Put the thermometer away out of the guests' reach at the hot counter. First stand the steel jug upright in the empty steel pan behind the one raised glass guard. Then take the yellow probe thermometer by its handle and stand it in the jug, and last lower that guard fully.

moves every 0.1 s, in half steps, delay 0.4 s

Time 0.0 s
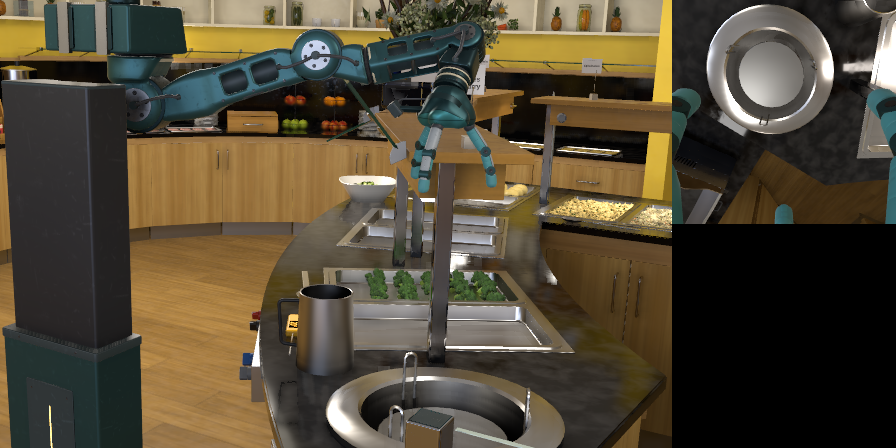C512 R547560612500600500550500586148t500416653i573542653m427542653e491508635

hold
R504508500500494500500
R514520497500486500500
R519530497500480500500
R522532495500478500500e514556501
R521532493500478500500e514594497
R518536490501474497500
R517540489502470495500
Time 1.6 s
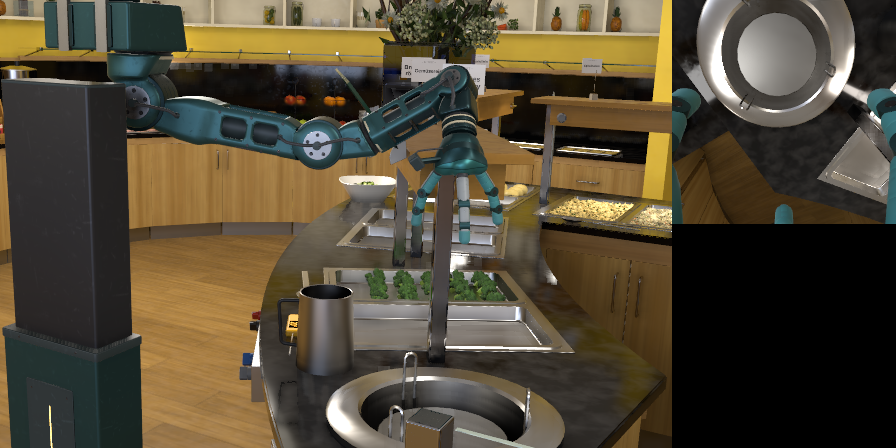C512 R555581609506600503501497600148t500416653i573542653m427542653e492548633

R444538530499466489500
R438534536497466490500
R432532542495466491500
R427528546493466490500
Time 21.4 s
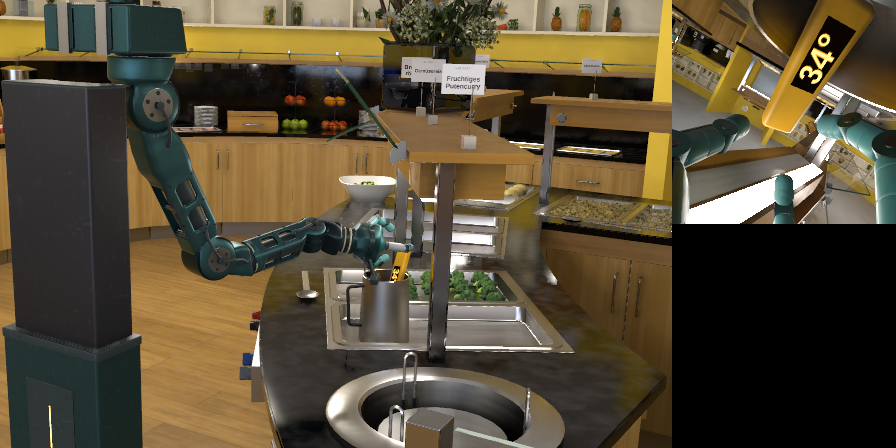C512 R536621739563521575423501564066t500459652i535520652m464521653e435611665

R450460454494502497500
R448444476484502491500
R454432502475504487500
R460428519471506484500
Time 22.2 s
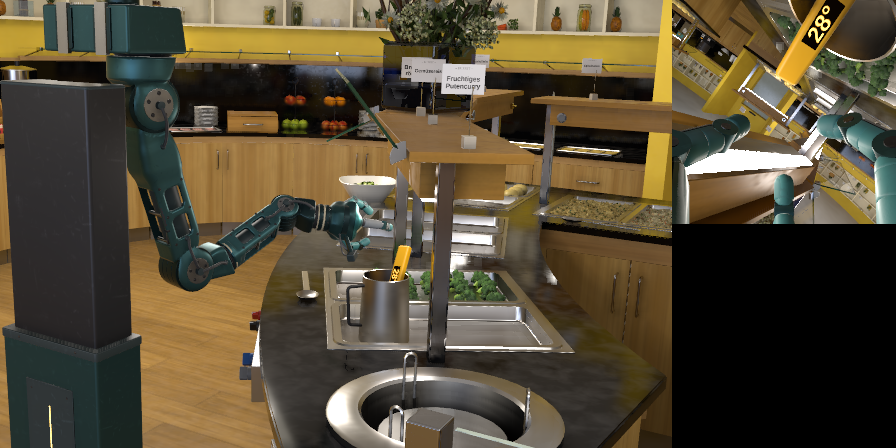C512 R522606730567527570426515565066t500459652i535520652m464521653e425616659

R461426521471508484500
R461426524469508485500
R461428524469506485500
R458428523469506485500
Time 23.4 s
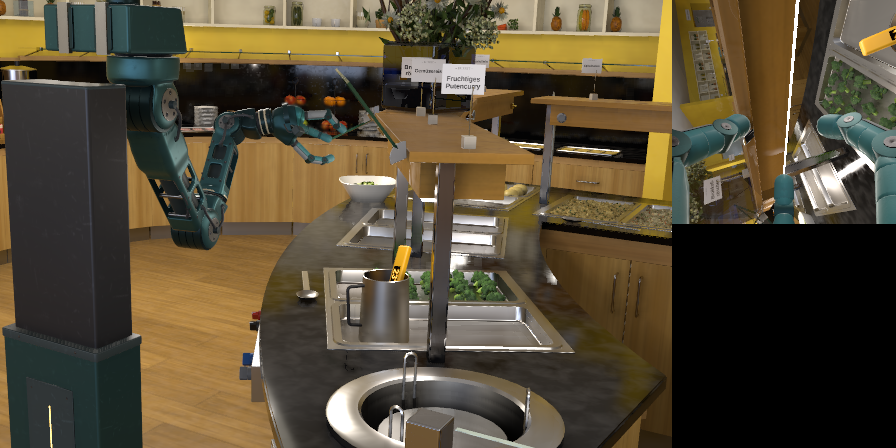C512 R496558744588536532454579541066t500459652i535520652m464521653e425603691

R485420519469508485500
R502424520470508487500
R514428517472508490500
R517444514477504492500
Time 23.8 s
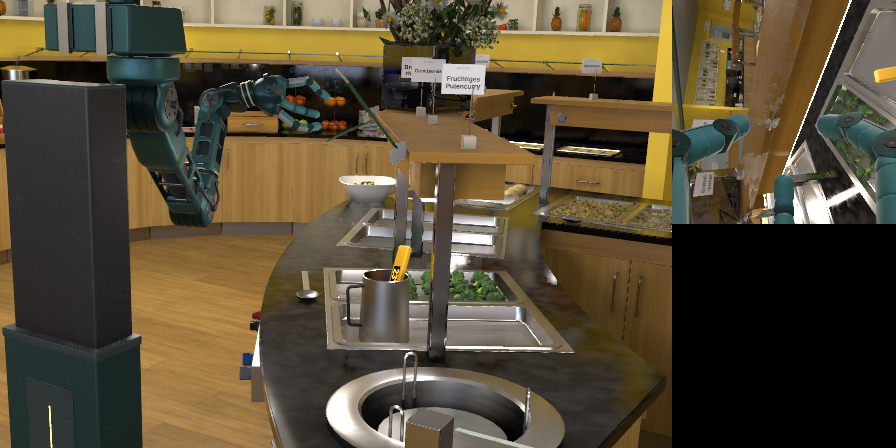C512 R488541748593531517465591523066t500459652i535520652m464521653e421594703

R514462508485502494500
R507480505
R501492502499500498500
hold
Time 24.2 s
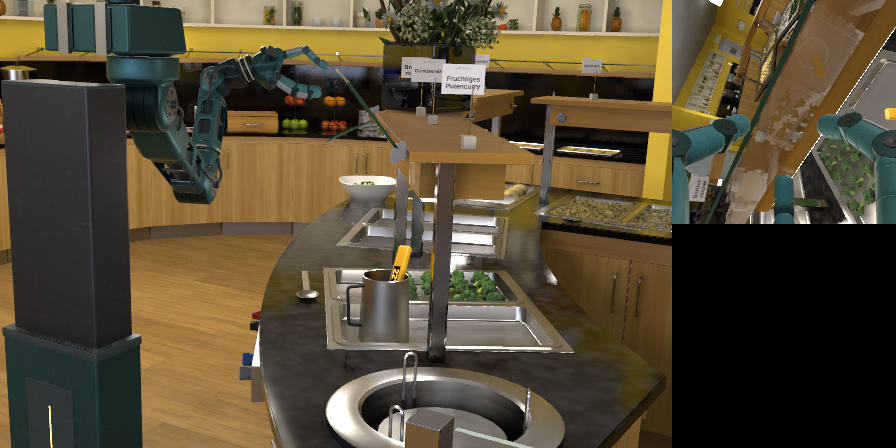C512 R488524752597526504474597504066t500459652i535520652m464521653e421582713

R500502500
hold
hold
hold
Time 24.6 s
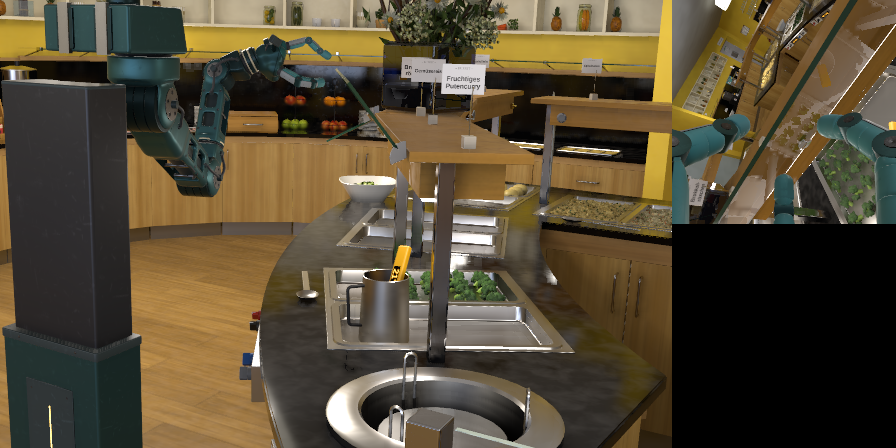C512 R490520753597524502476597499066t500459652i535520652m464521653e422578715

hold
R500500500
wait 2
R519506501t500505500i496497500m505497500
R539514501t500511500i491495500m510494500
R550518500t500512500i490494500m511494500
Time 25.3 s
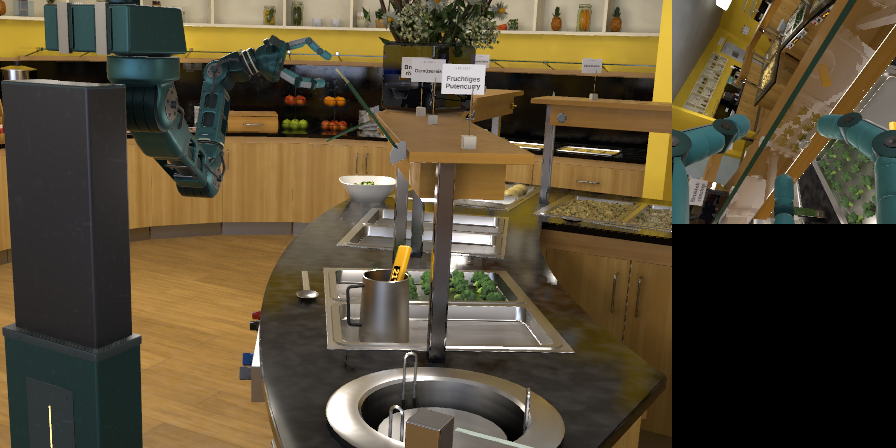C512 R490521753597524502476597499066t500459652i535520652m464521653e423579715

R552518499t500512500i490494500m511494500
R546520500t500512500i490494500m511494500
R535522502t500510500i490494500m507496500
R523516501t500508497i489494496m511493495
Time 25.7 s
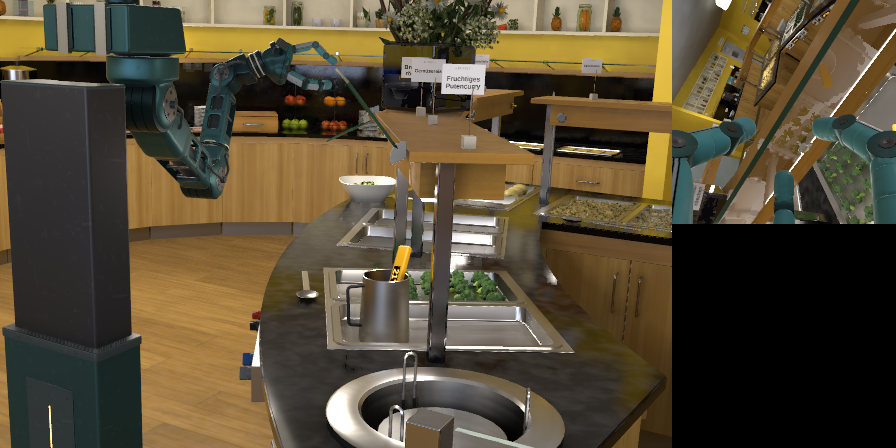C512 R495523753597524502476597499051t500466652i530517652m471517653e425579714

R516510500t500501500i499499500m502499500
R512504501t500504498i496498498m504497498
Rt500515494i484491492m516491492
Rt500525487i473484482m527484482
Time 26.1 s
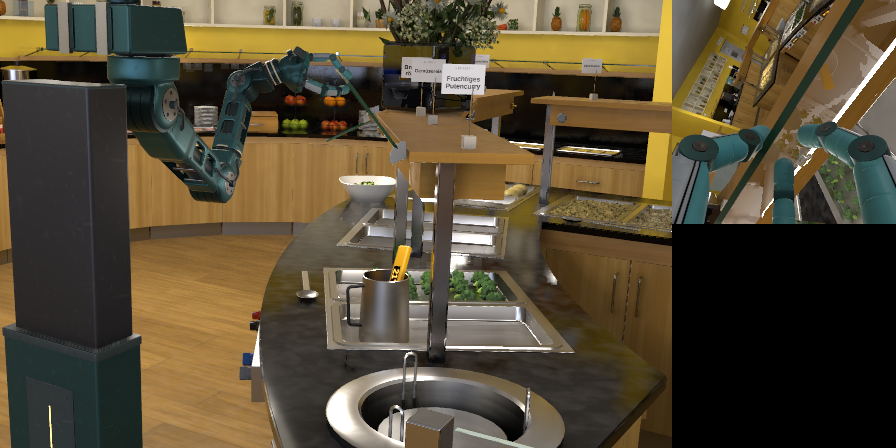C512 R504527753597524502476597499025t500480653i518510652m482511653e430581712

R509502500t500529484i470483477m530483477
R500508500500500496500t500528485i478487483m522487483
R488520499500500491500t500526486i484491488m517490488
R472540499500500487500t500524487i486492490m515491490
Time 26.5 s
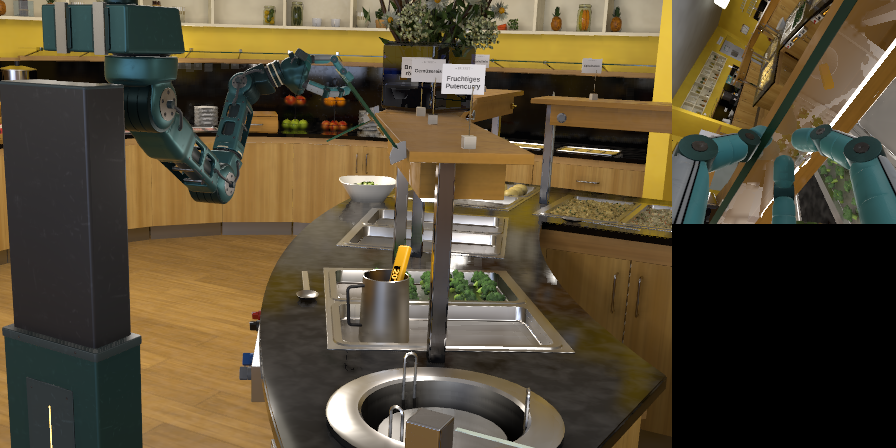C512 R505528753597524503476597499016t500480652i512507649m488507650e431581711

R461560499500500484500t500522488i487492491m514492491
R465572498501500481500t500520490i487493493m513493492
R474576498500500479500t500518491i488493493
R481582499500500479500t500517492i489494494m511494493
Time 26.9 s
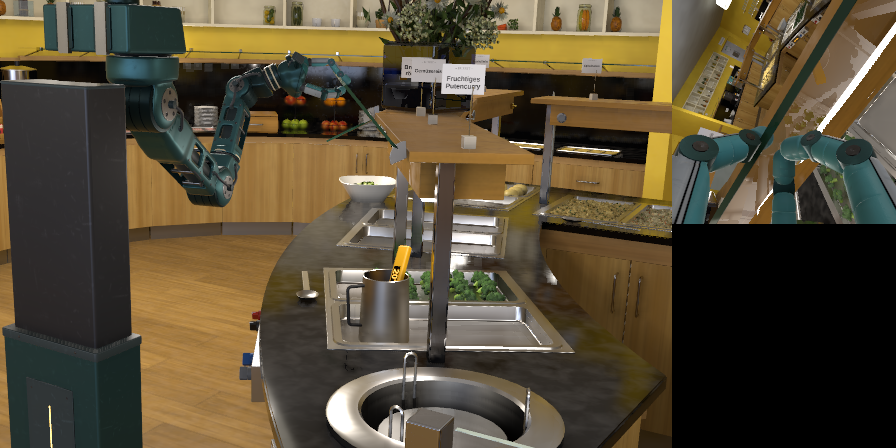C512 R502530753597522503478598499005t500481651i505503645m494503645e430583710

R493586499501502481500t500515493i490494494m510494494
R504586498502502483500t500512494i492495495m508495495
R513584500502500483500t500510495i493496496m506496496
R522574499500500484500t500508496i495497497m505497497
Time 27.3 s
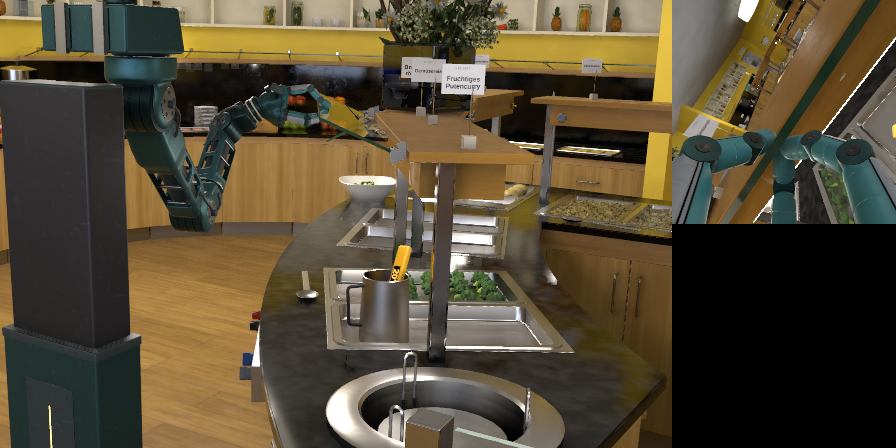C512 R492546753600509503491600499003t500484650i506503646m494503646e422596701

R525560500500500487500t500507498i495497498m504497498
R527542499501500490500i496497498
R525528500502500492500t500507497i495497497m505497497
R522516499t500506498i496498498m504498498
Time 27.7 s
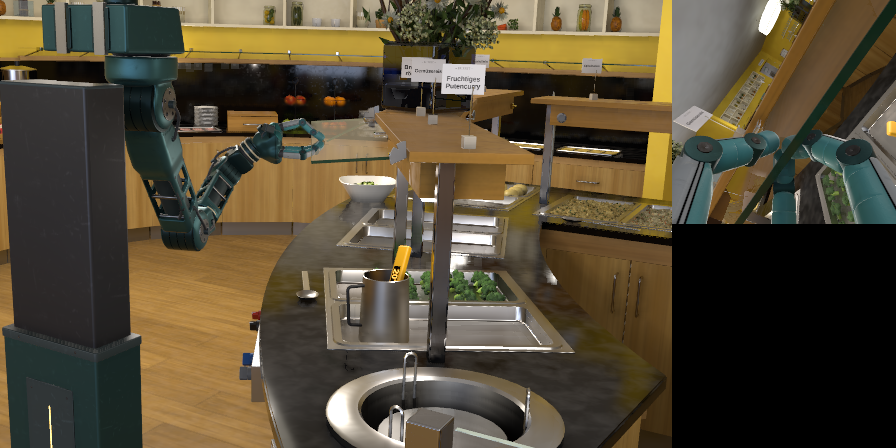C512 R490565753600496503504600500002t500487649i506504647m494504647e420604691

R522510499501502497500t500505498i497498498m502499498
R520506498501502497500t500504499i498499499m502499499
R518500499503500496500
R515494499t500505499i497498498m503498498
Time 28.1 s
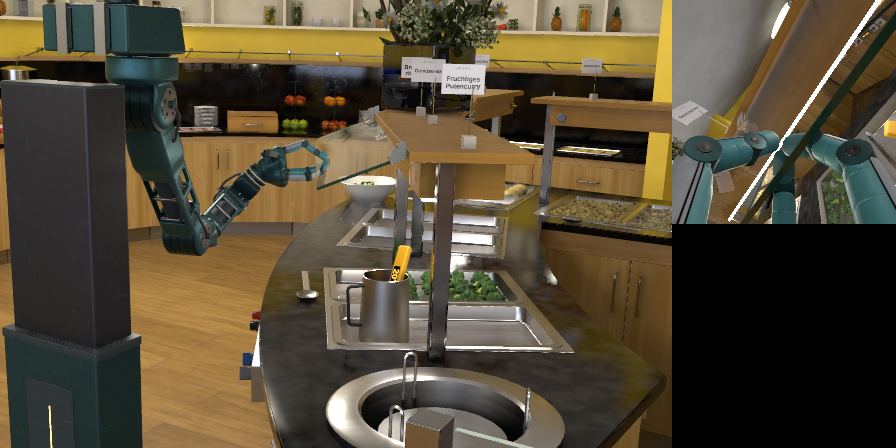C512 R493575753599488503512599500003t500486649i507504648m493504648e421606688

hold
hold
R504494500t500502500i500500499m500500499
R495498498t500485503i515509504m485509504
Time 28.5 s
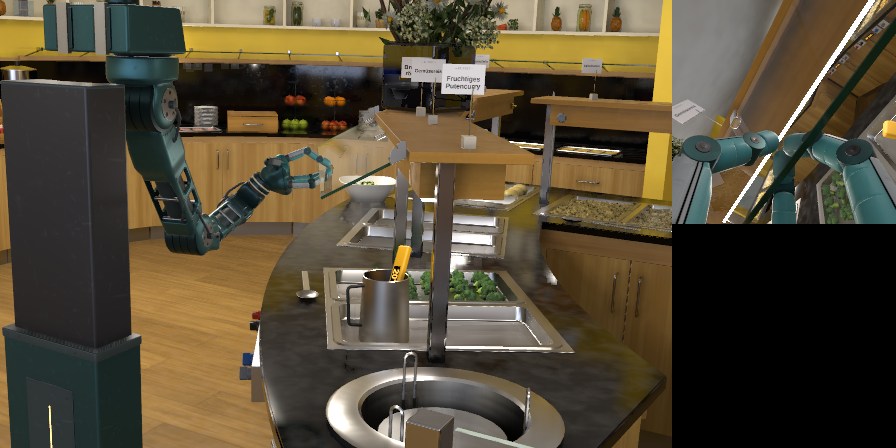C512 R495578753599485503515599500004t500486649i507504648m493504648e422605688

R483504498t500470504i532519505m468519505
R470512498t500465503i536521504m465520504
R450518500t500476500
R436520499i512507499m488507499
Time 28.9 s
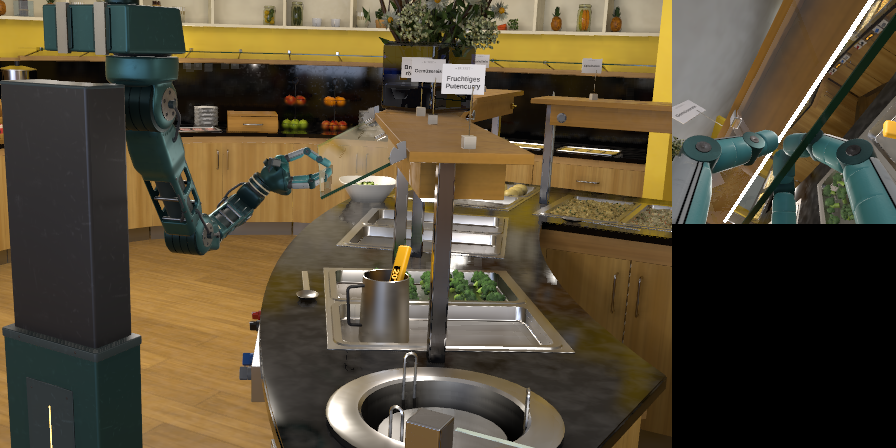C512 R495579753599485503515599500006t500485649i508505648m492505648e422605688

R423522496
R418522496
R433516498
R453512498
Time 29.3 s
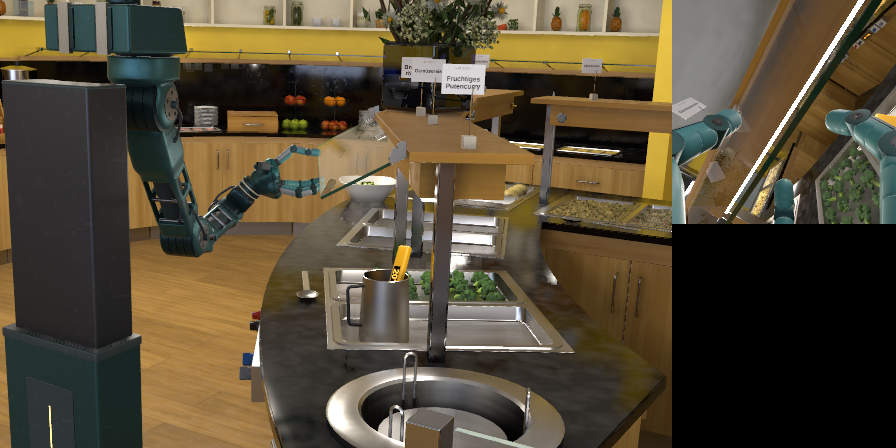C512 R487581753599486503514599501084t500449653i544525653m457525653e419606687

R475506500
hold
hold
hold
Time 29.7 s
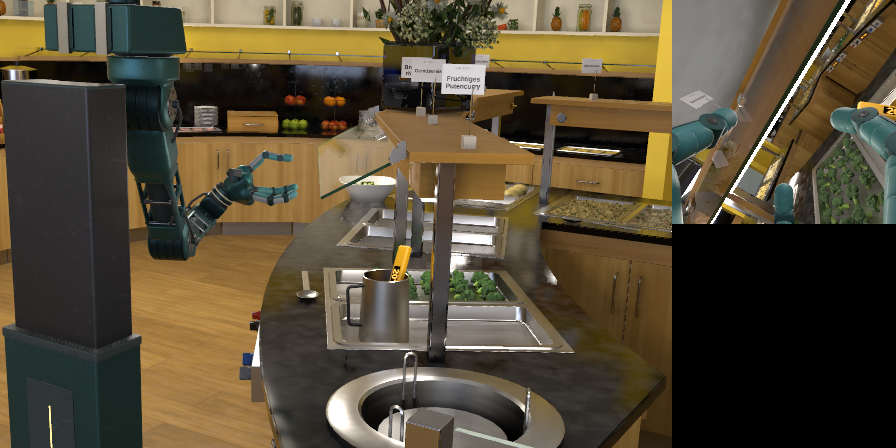C512 R471586752599486503514599501089t500447652i546526652m454526652e412608685

hold
hold
hold
R500498500
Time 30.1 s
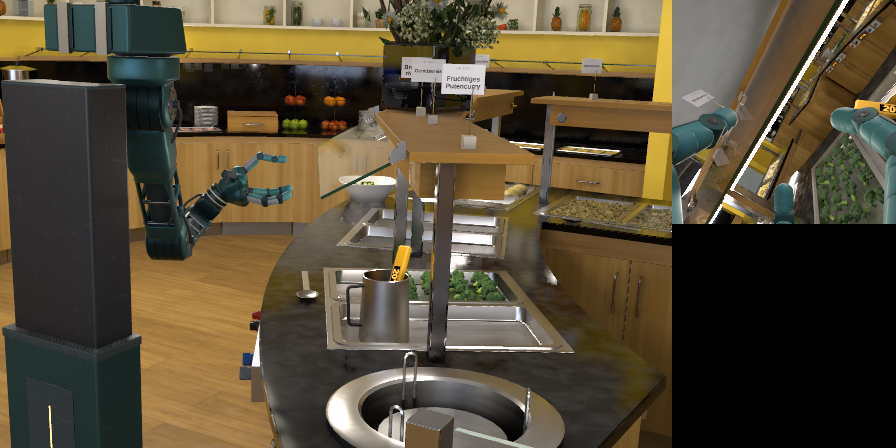C512 R469586752599486503514599501089t500447652i546526652m454526652e411608685

hold
hold
R499500498
hold
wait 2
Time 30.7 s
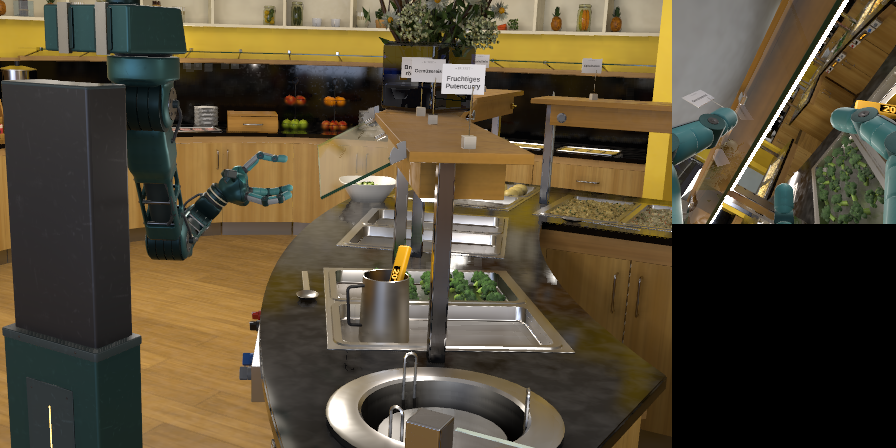C512 R469586752599486503514599501089t500447652i546526652m454526652e411608685

hold
hold
hold
hold
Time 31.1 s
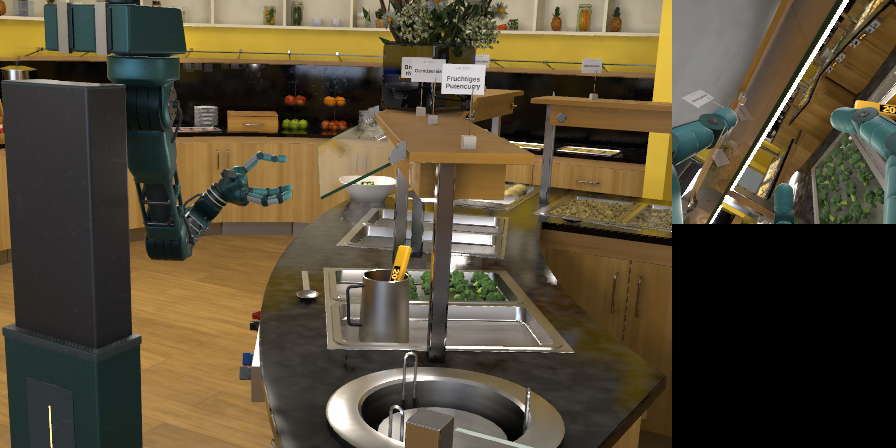C512 R469586752599486503514599501089t500447652i546526652m454526652e411608685

hold
hold
hold
hold
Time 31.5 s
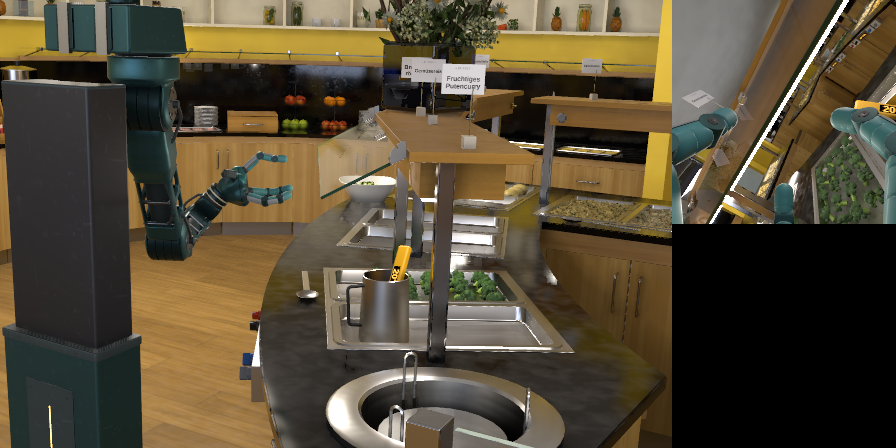C512 R469586752599486503514599501089t500447652i546526652m454526652e411608685

hold
hold
hold
hold
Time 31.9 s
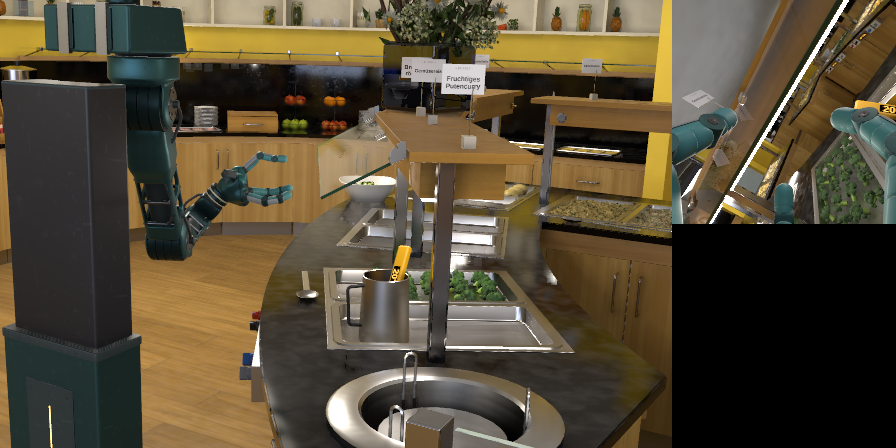C512 R469586752599486503514599501089t500447652i546526652m454526652e411608685

done
